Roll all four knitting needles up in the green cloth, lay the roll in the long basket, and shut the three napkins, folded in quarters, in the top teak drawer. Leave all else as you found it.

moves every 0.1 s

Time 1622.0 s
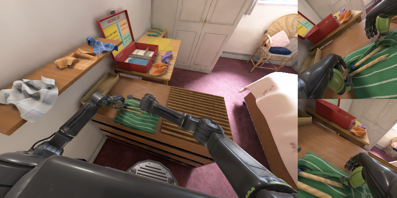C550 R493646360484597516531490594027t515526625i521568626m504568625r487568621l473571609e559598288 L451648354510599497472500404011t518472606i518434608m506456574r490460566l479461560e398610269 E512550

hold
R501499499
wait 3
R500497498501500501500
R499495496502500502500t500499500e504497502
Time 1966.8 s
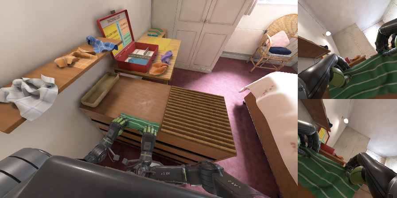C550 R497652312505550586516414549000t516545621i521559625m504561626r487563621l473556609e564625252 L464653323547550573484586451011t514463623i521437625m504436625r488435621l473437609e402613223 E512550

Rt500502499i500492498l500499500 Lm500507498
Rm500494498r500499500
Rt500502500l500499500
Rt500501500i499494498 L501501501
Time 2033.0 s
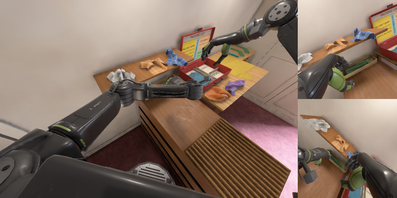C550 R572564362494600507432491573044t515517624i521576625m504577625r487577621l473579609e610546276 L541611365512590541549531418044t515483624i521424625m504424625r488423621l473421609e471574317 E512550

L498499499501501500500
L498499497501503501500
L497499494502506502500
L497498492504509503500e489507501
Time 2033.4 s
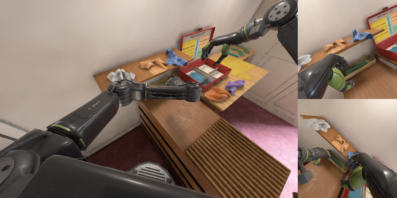C550 R572564362494600507432491573044t515517624i521576625m504577625r487577621l473579609e610546276 L540611363512590543543534416044t515483624i521424625m504423625r488423621l473421609e469574318 E512550

L496498489506512504500e485511501
L495497485507514505500e481510502
L493497480507516505500e477512502
Re499497501 L492495476508518505500e474513501
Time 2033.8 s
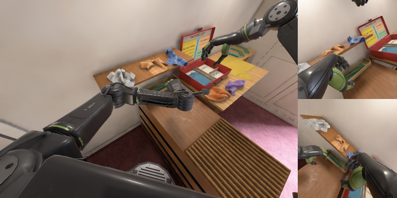C550 R572564362494600506432491573044t515517624i521576625m504577625r487577621l473579609e610546276 L539610356516586548520545413044t515483624i521424625m504423625r488423621l473421609e460578318 E512550

L490494472509518505500e472513500
L488491469510518505500e472512498
L487490466510518504500e471512497
R498499499 L486488465509517503500e471511496
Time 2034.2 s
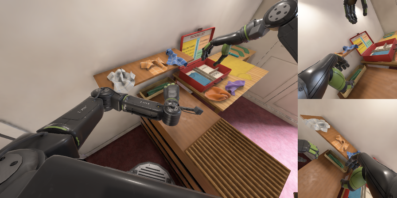C550 R572564362494600507432491573044t515517624i521576625m504577625r487577621l473579609e610545276 L534606343525580555494558419044t515483624i521424625m504423625r488423621l473421609e448584318 E512550

L484487465509515502500e473509496
L484485467509514501500e474508495
L485485469508512501500e477508495
L485486473506509500500e481506495
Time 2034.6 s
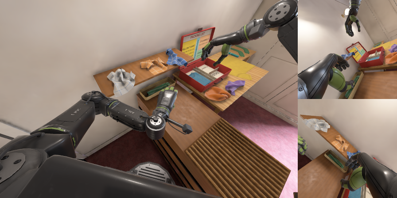C550 R572564362494600507432491573044t515517624i521576625m504577625r487577621l473579609e610545276 L528599329535573559477567430044t515483624i521424625m504423625r488423621l473421609e437587316 E512550

L487488479505507499500e484504495
L491491485504505500500e488502497
L495494490502503500500
L497497496
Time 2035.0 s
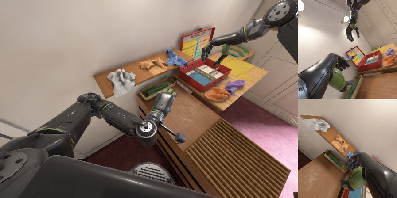C550 R572564362494600507432491573044t515517624i521576625m504577625r487577621l473579609e611545276 L525596324539570560473571434044t515483624i521424625m504423625r488423621l473421609e432589315 E512550

hold
hold
hold
B500500506
B499500517
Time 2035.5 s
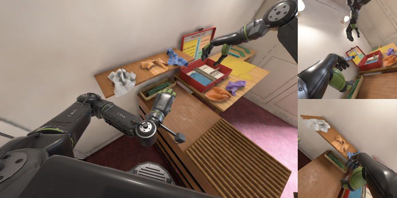C550 R571564363494600507432491573044t515517624i521576625m504577625r487577621l473579609e610545276 L524596324539570560474571434044t515483624i521424625m504423625r488423621l473421609e432589315 E512550

B498500531
B497500543
B496500554
B495499563
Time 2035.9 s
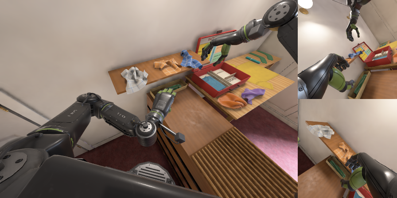C551 R578565363494600506431491572044t515517624i521576625m504577625r487577621l473579609e618546277 L532597324538570560475571434044t515483624i521424625m504423625r488423621l473421609e439590313 E512550

B495499569
B495499573
B495500575
B495500575
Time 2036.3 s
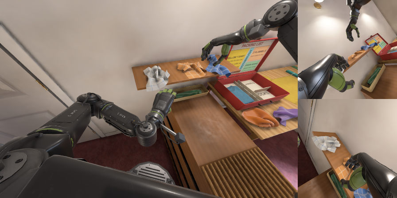C550 R567562362494600506430491571044t515517624i521576625m504577625r487577621l473579609e610543274 L522593322537570561476571433044t515483624i521424625m504423625r488423621l473421609e432586312 E512550

B495500571
B496499565
B496499557
B497500548
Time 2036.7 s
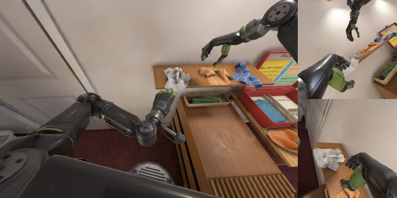C550 R568564362494600506431491572044t515517624i521576625m504577625r487577621l473579609e610545274 L522595322538570560475571434044t515483624i521424625m504423625r488423621l473421609e431588312 E512550

B498500536
B498500523
B499500510
hold
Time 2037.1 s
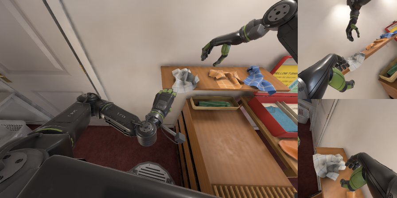C550 R573570364494600506432491573044t515517624i521576625m504577625r487577621l473579609e613551278 L527601326539570560474571434044t515483624i521424625m504423625r488423621l473421609e434594316 E512550

hold
hold
hold
hold
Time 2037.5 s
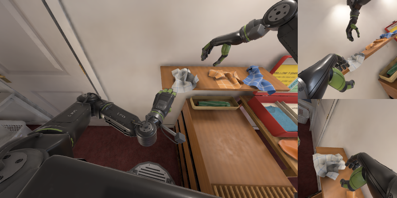C550 R573570364494600506432491573044t515517624i521576625m504577625r487577621l473579609e612551278 L527602326539570560474571434044t515483624i521424625m504423625r488423621l473421609e434594316 E512550

R497502500498498499500m500499500 L501500504501499499500t500502500i500498500m500498500r500498500l500498500
R496505501496497498500t500501500i500499500 L504502509502498499500t500504500i500496500m500496500r500496500l500496500
R495508503495496497500 L507503513503498499500r500496500
R495509504494495496500r500499500l500499500 L508503515504497499500t500504500i500496500m500496500r500495500l500496500
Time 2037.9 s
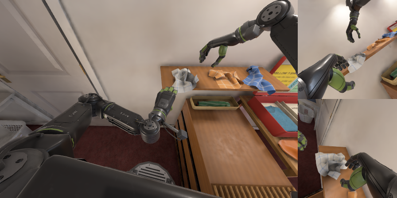C550 R572572365496600501429496570043t515518624i521576625m504576625r487577621l473579609e610551281 L529602330538568563476573435051t515486624i521420625m504420625r488420621l473417609e435595316 E512550

R494510504494494496500m500499500 L509504517505497499500r500497500
R494510503494494496500 L509504517505497498500t500504500i500496500m500496500r500496500l500497500e507500501
R494511503494495495500 L508504517504497498500e507498502
R495510502494495495500r500499500 L508502517503497499500t500504500i500496500m500496500r500496500l500497500
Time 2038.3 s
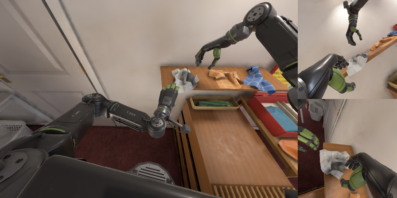C550 R570578367504599490423509563042t515518624i521575625m504575625r487576621l473578609e602550287 L534605339536563569481577440060t515490624i521416625m504415625r487415621l473413609e438595316 E512550

R496510501495496496500t500502500i500499500 L506501516503497499500
R497509501496497497500t499500500i500499500 L505500515502497499500
R498509500497497497500t500501500i500499500m500499500 L503500513
R498507499498498497500 L502499512500498500500
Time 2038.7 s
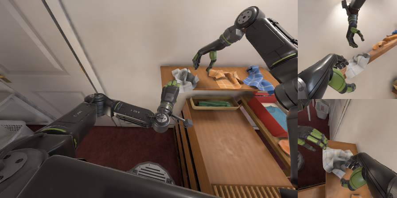C550 R570583367509598485420516558041t515519624i521574625m504575625r487575621l473578609e597549291 L536605345534561572484579441064t515492624i521414625m504413625r487413621l473411609e441596316 E512550

R498507498498499498500 L501499512500497500500
R498507498499499498500i500499500l500499500 L501499512500497499500e504496503
R499506498499499498500i500499500 L501499512
R499506499499499498500i500501500 L501498511501498500500
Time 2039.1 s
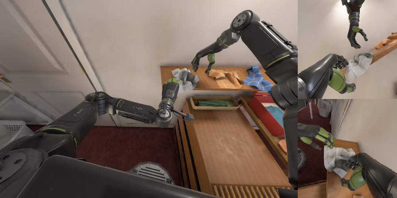C550 R570586367512598483420520556040t515519624i521573625m504574625r487575621l473577609e595550292 L537605351531561573486579440064t515493624i521413625m504413625r487413621l473411609e442594317 E512550

R498506499499499498500i500501500 L500498509
R498506498499499498500 L500499507500498500500
R499505498 L499499505
R499505498i500499500r500499500 L500499503t500499500r500503500l500502500
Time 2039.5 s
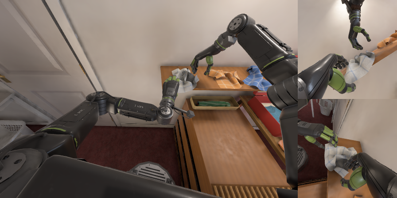C550 R570589367514597482420522555040t515519624i521574625m504574625r487575621l473577609e595551292 L537605354529561574488579440064t515492624i521413625m504413625r487413621l473411609e443594317 E512550

R499506498500500499500t500501500 Lt500497500i500501500m500501500r500506500l500506500
R499506499t500500501 L499498499t500495500i500505500m500505500r500504500l499504500
R499506499 L499497497499500500500r500502500
R499506499t500501500i500499500l499499500 L498496497i500501500m500501500r500503500l500502500
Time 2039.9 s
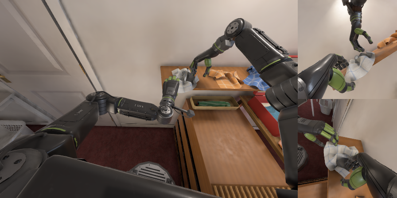C550 R570592367515597482420523555040t515519625i521573625m504574625r487574621l473577609e595553292 L537605354529561573488578439055t515488624i521418625m504418625r488418621l472416609e443594317 E512550

R499505499i500499500m500499500 L499496497499500501500t500497500i500501500r500504500l500504500
R499505499i500501500l500499500 L499496497498500501500m500499500r500504500
R499505498i500501500 L499495497498500500500m500501500
R499505498i501500500r500499500 L499495497t500496500i500505500m500510500r500505500l500504500
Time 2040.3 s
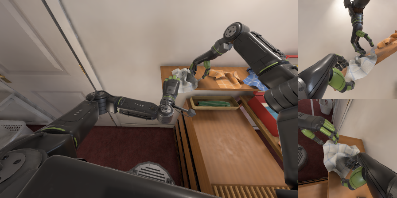C550 R570595367515597482420523555038t515521624i521574625m504573625r487574621l473576609e595555292 L537603353529563572487577437052t515486624i521418625m504417625r488422622l472420609e444593317 E512550

R499503499i500499500 L499497498499500500500t500496500m500505500r500504500
R499502499499500499500 L499497498t500496500i500505500m500505500
Lt500501500i500501500m500501500r500502500l500502500
R498499498500500500500 Lt500499500i500501500r500503500l500503500
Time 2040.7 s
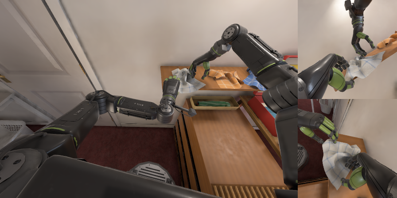C550 R570596367516597481420524555038t515521624i521573625m504573625r487573621l473576609e595555293 L537603353529564571487576437044t515483624i521423625m504424625r488427622l473424609e444593317 E512550

Lt500498500i500503500m500502500r500499500l499500500
L499499499t500498500i500501500m500501500r500502500l500502500
Lt500498500i500501500r500503500l500503500
Lt500498500i500501500
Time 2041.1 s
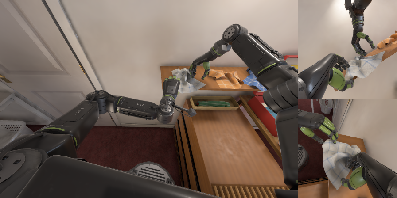C550 R570596367515597481420523555038t515521624i521573625m504573625r487573621l473576609e595555292 L537603353529564571487576437040t515480624i521425625m504425625r488429622l472427609e443593317 E512550

Rt500499500i500501500r500501500 Lr500502500l500502500
R500497497501502501500 Lt500498500m500501500
R501495495502505502500m500501500l500501500 Li500501500l500501500
R502494494503507504500e515499490 L499498499t499500500m500502500r500496500l500496500
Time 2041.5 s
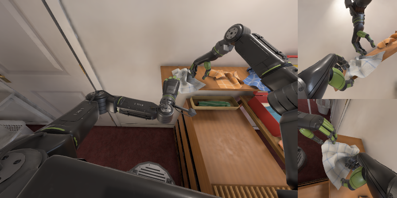C550 R570595366512598482422521559039t515520624i521574625m504574625r487574621l473576609e598556291 L537603353529564571487576437037t515479624i521427625m504426625r488430622l473429609e444593317 E512550

R502493493504508505500t500499500i500501500r500501500 L498497499t500499500m499500500r500499500l500499500
R502492492504509505500 L498497499t500501500m500501500r500497500l500497500
R502493492504509504500 Lt500499500r500502500l500502500
R502493493504510504500 L498497500t500501500i500501500r500499500l500499500
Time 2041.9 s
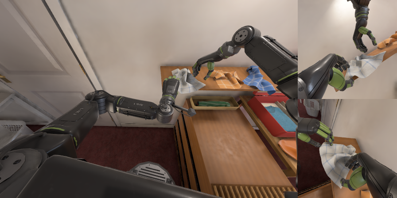C550 R571592364504599487430512570040t515519624i521575625m504574625r487575621l473577609e606556285 L536602353529564571487576437036t515478624i521427625m504427625r488429622l473427609e443593318 E512550

R501493493504510505500t500499500i500501500m500501500r500501500l500501500
R501494493504510504500 L498498499
R501496493504510503500t500498500i500502500m500502500r500502500l500502500 L498498499t500498500r500503500l500503500
R501498493504510503500 L497498499t500499500m500501500r500501500l499500500
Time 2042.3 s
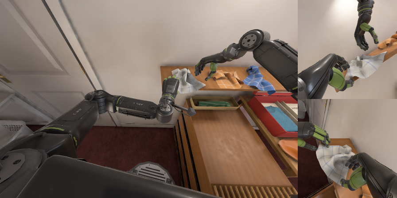C550 R572591362497600493440504580043t515518624i521576625m504576625r487576621l473578609e613558278 L536602353529564571487576437036t515479624i521428625m504427625r488428622l473426609e443593318 E512550

R502500493504510503500t500497500i500502500m500502500r500502500l500502500 L497498499m499500500r500502500l500502500
R501501494504511502500t500498500 L497498499i500501500m500501500r500499500l500499500
R501502494504513502500t500497500i500502500m500503500r500502500l500503500 L496499499t500499500i500501500m500499500r500501500l500502500
R501503494504513502500m500502500r500502500 L495499499t500498500m501500500r500503500l500504500
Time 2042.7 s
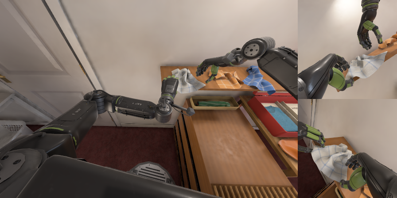C550 R573592360493600501457496590049t515515624i521578625m504579625r487579621l473581609e618559271 L535602353529564571487576437035t515478624i521429625m504427625r488430622l472428609e442593318 E512550

R501503493504513502500t500498500i500503500m500503500r500503500l500503500 L496499499499500500500t500499500r500502500l500502500
R501504494503513501500 L496498499m500502500r500498500l500498500
R501504494503513501500t500498500i500503500m500502500r500503500l500502500 L496498499t500499500m499500500r500499500l500499500
R501505495504513501500t500498500 L496498499t499500500i500501500m499501500r500498500l500498500e498496502
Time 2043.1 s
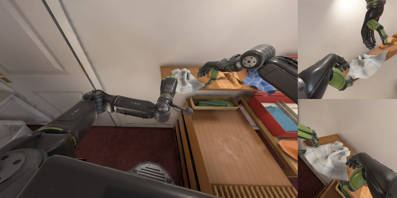C550 R574594358492599508476491597053t515513624i521581625m504581625r487582621l473584609e622561266 L534601353529565571487576436033t515477624i521429625m504428625r488430622l472428609e440592318 E512550

R501505495504512501500t500497500i500502500m500502500r500502500l500502500 L496498499499500500500t500499500i501500500m500499500r500502500l500501500
R500505495503510501500e504500493 L496498499t499500500i500501500m500501500r500499500l500499500
R500505496503508501500t500497500i500502500m500503500r500502500l500502500 L496499499t500499500i499500500m501500500r500502500l500502500
R499504497503506501500 Lt501500500i500501500m500502500r500499500l500499500
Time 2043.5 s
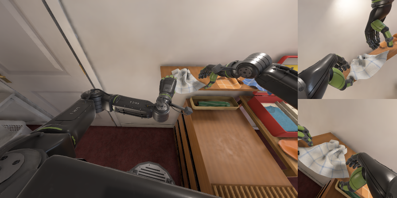C550 R575597357492599514490485598059t515510624i521583625m504584625r487584621l473587609e624561263 L532601353529565570487575435032t515476624i521429625m504429625r488431622l473429609e439591318 E512550

R499506497502504500500i500502500r500502500 L498499499t501500500
R499504498502502500500 L498499499l500499500
R498505498502501500500l500501500 L498499499t500499500r500504500l500504500
R498505499502501500500 Lt499500500r500501500l500501500
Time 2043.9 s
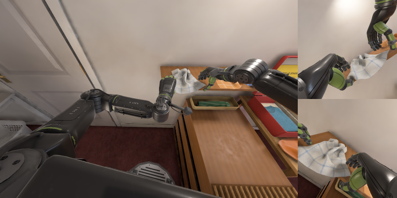C550 R575599356492598517494482598061t515509624i521585625m504585625r487585621l473587609e624563261 L532601353529565570487575435031t515476624i521430625m504430625r488430622l473429609e439591318 E512550

R499506499t500499500 L498498498r500499500l500499500
R499506498501500500500
R498506498502500500500i500501500m500501500r500501500 Lt500499500r500503500l500503500
R498505499 Lt501500500r500501500l499500500
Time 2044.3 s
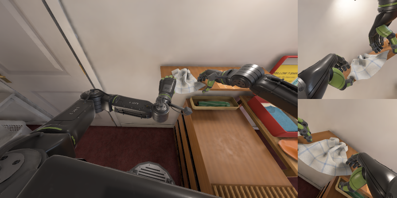C550 R575603356492598520494480598062t515509624i521585625m504585625r487586621l473588609e625565260 L532601353529565570487575435030t515476624i521430625m504430625r488432622l473430609e439591318 E512550

R499504499501501500500 Lr500499500l500499500
R499503499501501500500 Lr500498500
R499503498501500500500
Lt499500500
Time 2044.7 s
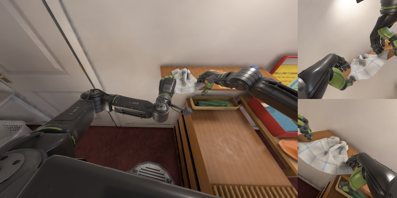C550 R575605356492597521495479598062t515508624i521586625m504585625r487586621l473588609e625566260 L532601353529565570487575435031t516476624i521430625m504430625r488430622l473428609e439591318 E512550

hold
hold
R498498500 L499499499501500500500t500498500i500501500r500505500l500505500
R497498499501499500500 L498500499
R496498499501498500500 L498501500502500499500l500504500
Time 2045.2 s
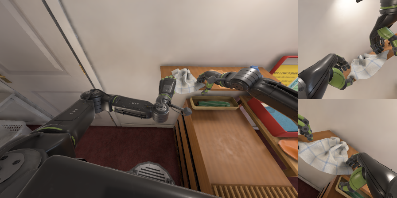C550 R574604356491597521494478597062t515508624i521586625m504585625r487586621l473588609e625566259 L532601353529565571487576436029t515474624i521431625m504430625r488434622l473432609e439592318 E512550

R496498498501498501500i500499500r500499500 L498500500503500499500t500498500m500501500r500502500l500502500
R496497498501498501500 L499500500m501500500
R496497498501498501500t500502500l500499500 L499500500502500500500i500501500m500501500
R496498499t500501500m500499500 L499501500t500499500
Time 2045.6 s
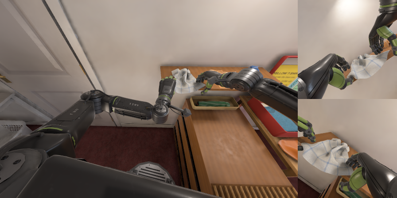C550 R573604356489597522491477597061t515509624i521585625m504585625r487585621l473587609e625566259 L532602353529562573487578439026t515473624i521432625m504431625r488436622l473433609e439592318 E512550

R497499499501499500500 L498501500501499499500t500498500
R497499499 Lt500497500i500504500m500504500l500501500
L498499498501500500500t500495500i500504500m500504500r500503500l500503500
R498500499 L498500498i500505500m500505500
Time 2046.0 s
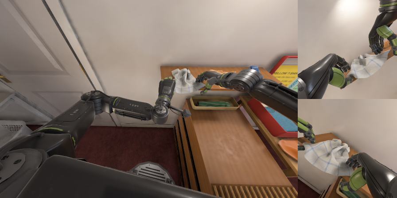C550 R573604356489597523491476597060t515509624i521585625m504585625r487585621l473587609e625567259 L532602353529561574488579440018t515469624i521435625m504435625r488437622l473435609e439593317 E512550

R498501499499500500500 L498500498t500496500i500505500m500505500r500504500l500504500
R497501500 L499500497499500500500i500505500m500505500
R498501500499500500500 L499500497t500496500i500505500m500505500r500504500l500504500
Lt500499500i500501500m500499500r500504500l500504500
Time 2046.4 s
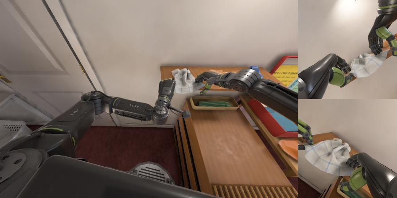C550 R572605356489597522491477597060t515509624i521585625m504585625r487585621l473587609e625567259 L532603353529562573488578439008t515465624i521442625m504441625r488442622l473440609e439593317 E512550

R499500499 L499500498t500498500i500501500m500500499r500505500l500505500
Lt500498499m500501500
hold
hold
Rm501500500 Lt500497500i500502500
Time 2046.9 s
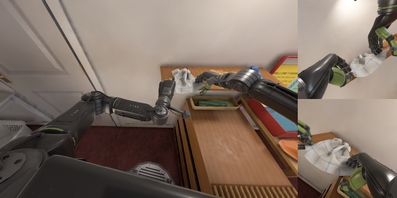C550 R572605356489597522491477597060t515509624i521585625m504585625r487585621l473587609e625567259 L532603352529562573488578439006t516462624i521442625m504441625r488446622l473444609e439594317 E512550

Lt500491497i499505498m500502499
Lt501485495i499509497m500504499r500501500
Lt502484494i499509497m500505498l499501500
Lr500501500
Lm500505498r500501500l500502500
Lt502485494i500510496r500502500
Rm499500500
